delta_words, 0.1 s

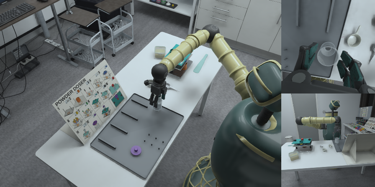R 90 1081 911, 0 100 0, 61 0 79, 68. Base. Camera 1185, -1 75 67, 100 1 0

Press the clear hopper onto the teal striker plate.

R down 16 tipaway 0 B500500500
